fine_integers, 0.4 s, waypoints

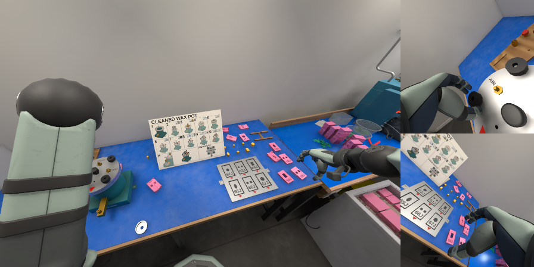R 443 -364 1077, 0 -1 -100, 98 17 0, 65, tips 13 1 105, 20 78 106, 6 78 106, -8 34 56. L 346 510 1015, -1 1 -100, 49 -87 -1, 39, tips 12 -13 104, 20 -65 105, 5 -65 105, -8 -34 55. Base. Camera 137 6 1501, 74 6 -67, 8 -100 0
44277,-36407,107710,20132,23984,-131,6452,1263,75,10454,2005,7790,10572,552,7784,10553,-809,3390,5563,34635,51020,101528,-30252,-8002,100,3911,1239,-1346,10438,1983,-6538,10533,540,-6496,10517,-849,-3411,5536,0,0,0

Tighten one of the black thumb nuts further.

44286,-36392,107707,20133,23984,-133,6483,1275,64,10448,2001,7806,10570,548,7800,10555,-791,3373,5497,34579,51014,100494,-30342,-8016,6,3893,1192,-1339,10447,2034,-6568,10540,499,-6565,10519,-848,-3392,5459,0,0,1
